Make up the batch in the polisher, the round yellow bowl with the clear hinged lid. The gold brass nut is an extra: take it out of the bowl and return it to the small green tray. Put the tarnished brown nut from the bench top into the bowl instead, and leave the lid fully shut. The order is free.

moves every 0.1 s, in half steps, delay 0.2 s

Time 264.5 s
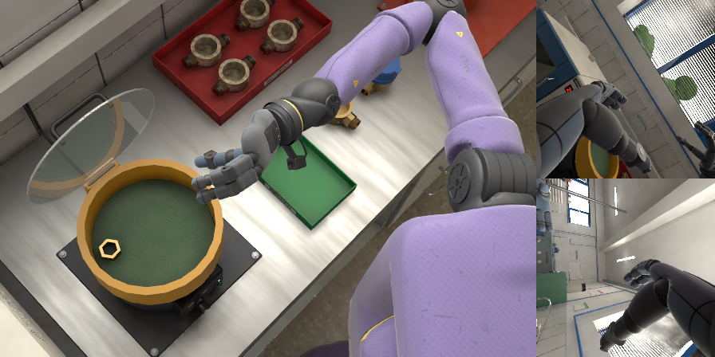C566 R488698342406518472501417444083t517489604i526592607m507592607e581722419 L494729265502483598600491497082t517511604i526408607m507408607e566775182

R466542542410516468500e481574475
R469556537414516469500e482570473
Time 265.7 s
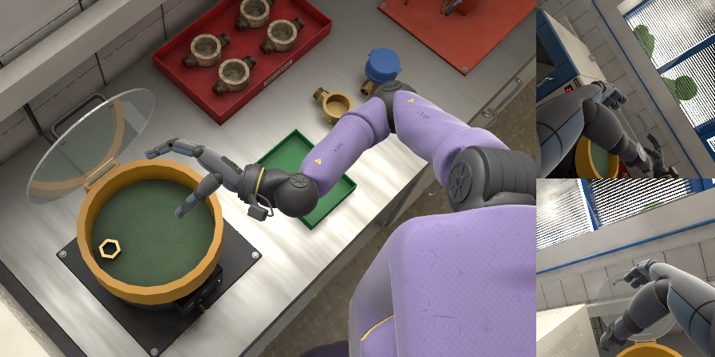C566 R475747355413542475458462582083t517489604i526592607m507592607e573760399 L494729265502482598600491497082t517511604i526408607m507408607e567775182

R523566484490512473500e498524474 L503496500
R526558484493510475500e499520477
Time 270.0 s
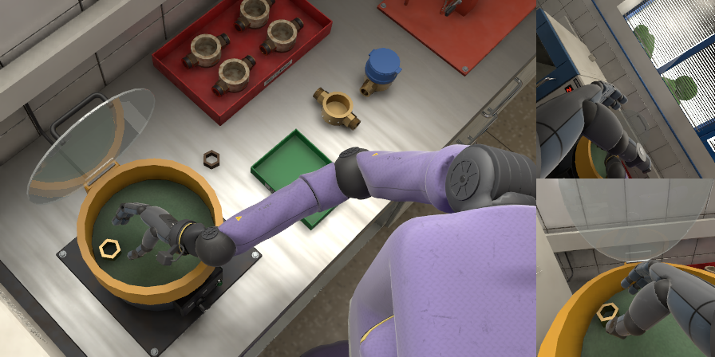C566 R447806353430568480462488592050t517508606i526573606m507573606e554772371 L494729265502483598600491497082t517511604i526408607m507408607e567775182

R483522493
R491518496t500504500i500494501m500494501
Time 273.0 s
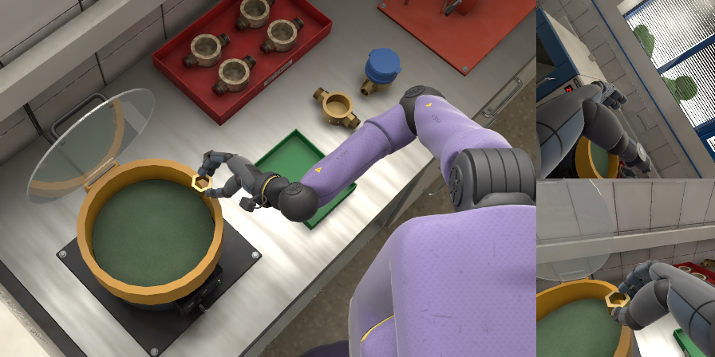C566 R493792380428569493480489597025t518522605i526563606m507563606e592756405 L494729265502483598600491496082t517511604i526408607m507408607e566775182

R585538545500510500500e582482499
R584544544500510500500t502515496i500488497m500494499e593504475
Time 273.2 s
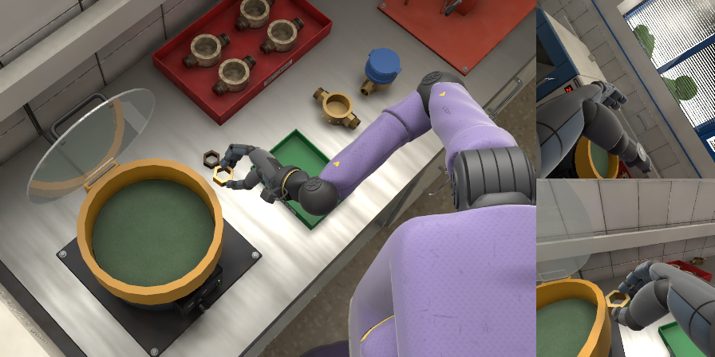C566 R503795386428569496484489598025t518522605i526563606m507563606e599751408 L494729265502483598600491496082t517511604i526408607m507408607e566775182

R582550543500510500500t502512497i500490497m500495499e599516457
R579558544501510498500e597526441
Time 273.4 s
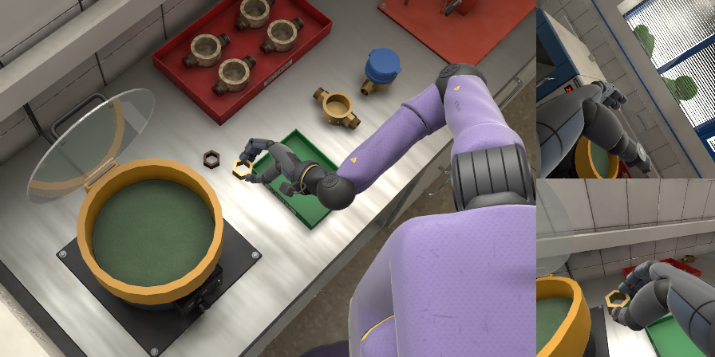C566 R512800391428569499488489599024t518523605i526563606m507563606e610751406 L494729265502483598600491496082t517511604i526408607m507408607e566775182

R573564542501510498500e588534427
R564570538502510501500t502511497e571542416
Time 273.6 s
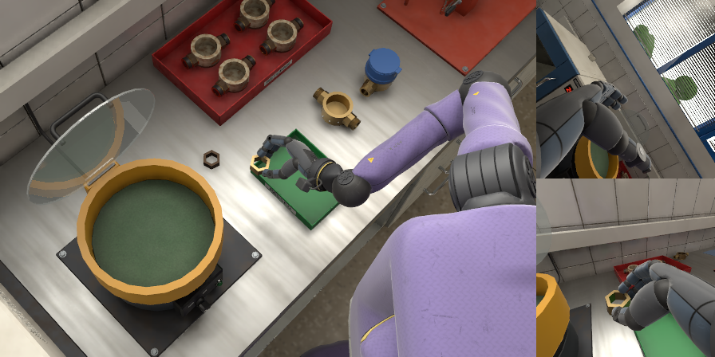C566 R521806396428569501491490599025t518523605i526563607m507563607e621753399 L494729265502483598600491496082t517511604i526408607m507408607e566775182

R557576533502510501500e553548408
R548578526500510500500i500491497e532554403
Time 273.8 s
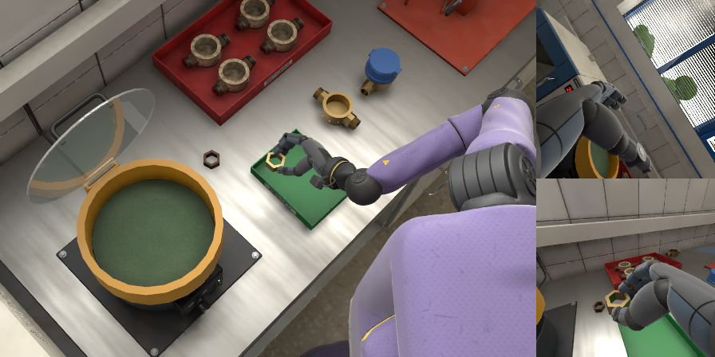C566 R529814401429570504495489599025t518523605i526563607m507563607e629758391 L494729265502483598600491496082t517511604i526408607m507408607e566775182

R535578520500510500500t502513497i500489497e511558400
R522568513500508500500t502514496i500488496m500494498e494550418
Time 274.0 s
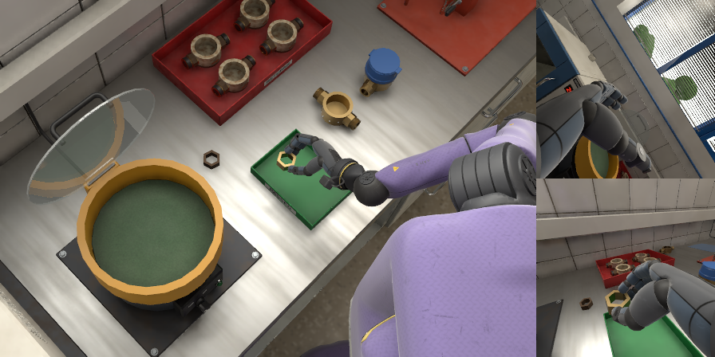C566 R534823405429570507499489599025t518523605i526563607m507563607e633764380 L494729265502483598600491496082t517511604i526408607m507408607e566775182

R514556508501506498500t502516495i500487496m500493498e484540440
R507538505501504498500e484528457
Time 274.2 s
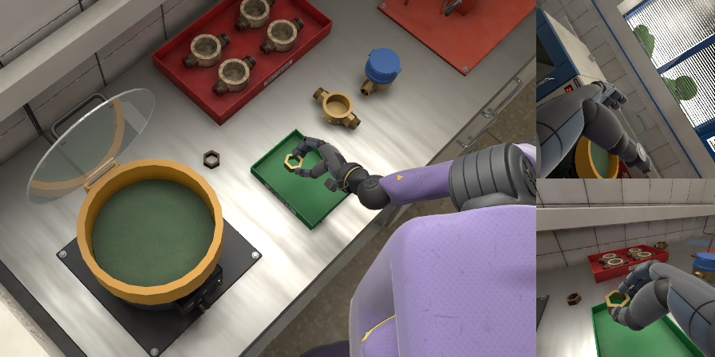C566 R538832407429570509502489599025t518523605i526563607m507563607e633769370 L494729265502483598600491497082t517511604i526408607m507408607e566775182

R503524502500504500500t501510498i500491498m500495499e486518471
R503510500e493508485
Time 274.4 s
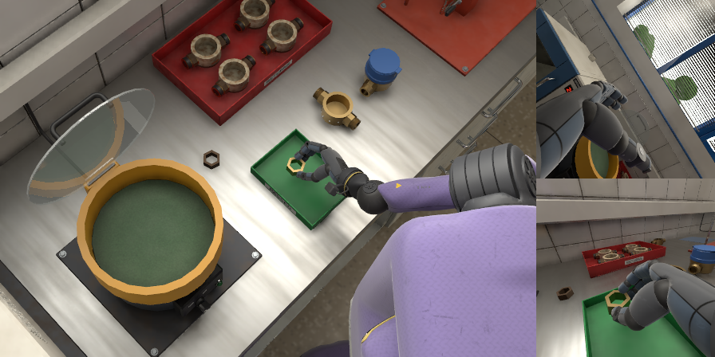C566 R539838408430570511504489599024t518523605i526563607m507563607e631773365 L494729265502483598600491497082t517511604i526408607m507408607e566775182

Ri500491497e498504496
hold
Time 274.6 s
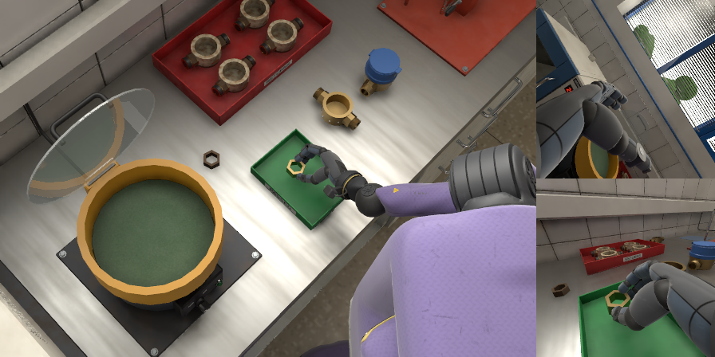C566 R539840408430570511505489599025t518523605i526563607m507563607e630774363 L494729265502482598600491497082t517511604i526408607m507408607e566775182

Rt501509498i500492498m500496499
R503498500t501508498i500493498m500497499
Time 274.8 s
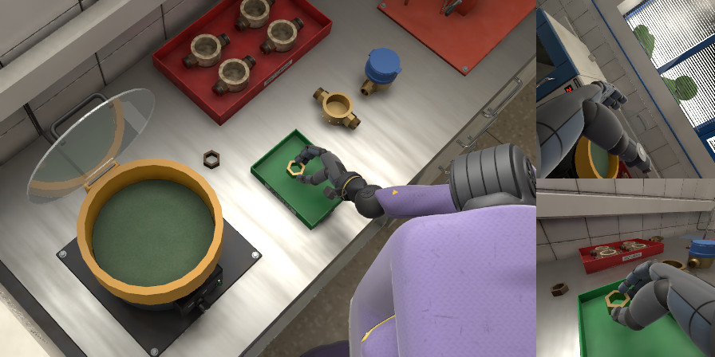C566 R539840408430570512505489599025t518522605i526563607m507563607e630774363 L494729265502483598600491497082t517511604i526408607m507408607e566775182

R506504499
R507510497i500494498
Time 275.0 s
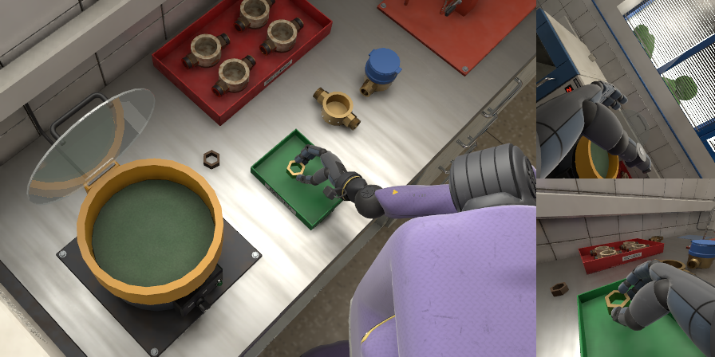C566 R539840408430570512505489599025t518522605i526563607m507563607e630774363 L494729265502483598600491497082t517511604i526408607m507408607e566775182

R511518495i500493498
R513526495t502509498
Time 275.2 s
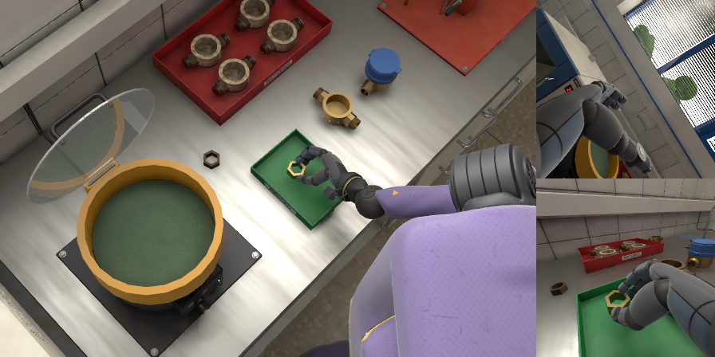C566 R539842408430570511505489599025t518522605i526563607m507563607e630774363 L494729265502483598600491497082t517511604i526408607m507408607e566775182

R511524495502500501500t502510498i500492498m500496499
R508520496t501508498i500494498m500497499
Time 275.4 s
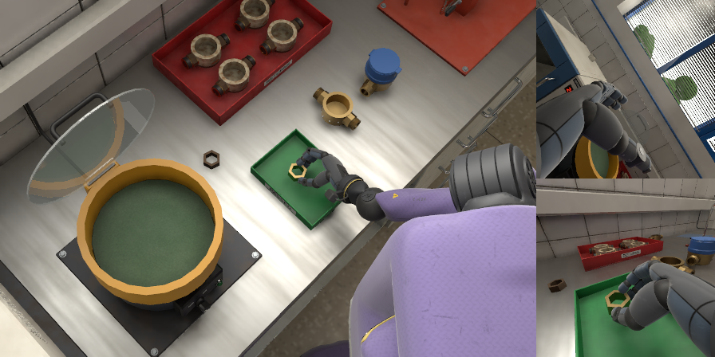C566 R541845407430570512505489599025t518522605i526563607m507563607e629775361 L494729265502483598600491497082t517511604i526408607m507408607e566775182

R504514498t500503500i500498500m500499500
R503508500t500499500i500501500m500501500
